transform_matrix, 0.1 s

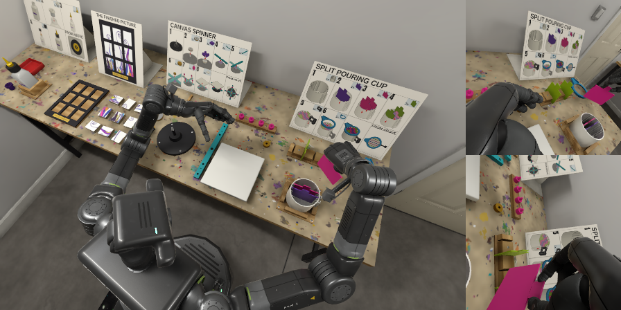R 645 -308 223, 37 -14 -92, 49 87 6, 12, tips 16 26 124, 15 62 125, 6 45 63, -10 42 56, -22 41 51. L 527 66 264, -18 -87 -46, -98 13 13, 96, tips 15 12 123, 21 -106 124, 4 -106 125, -13 -107 122, -28 -104 102. Camera 194 -228 899, 38 28 -88, 56 -83 -2
right matrix: -0.789 0.490 0.371 0.645 0.474 0.869 -0.141 -0.308 -0.392 0.064 -0.918 0.223; gripper: 0.012; thumb: 0.016 0.026 0.124; index: 0.015 0.062 0.125; middle: 0.006 0.045 0.063; ring: -0.010 0.042 0.056; little: -0.022 0.041 0.051
left matrix: 0.050 -0.982 -0.181 0.527 -0.479 0.135 -0.867 0.066 0.876 0.130 -0.464 0.264; gripper: 0.096; thumb: 0.015 0.012 0.123; index: 0.021 -0.106 0.124; middle: 0.004 -0.106 0.125; ring: -0.013 -0.107 0.122; little: -0.028 -0.104 0.102

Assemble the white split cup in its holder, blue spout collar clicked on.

right matrix: -0.862 0.332 0.382 0.618 0.331 0.941 -0.071 -0.302 -0.383 0.065 -0.921 0.222; gripper: 0.000; thumb: 0.017 0.038 0.121; index: 0.017 0.052 0.122; little: -0.021 0.040 0.052
left matrix: 0.050 -0.982 -0.180 0.527 -0.479 0.134 -0.867 0.066 0.876 0.129 -0.464 0.264
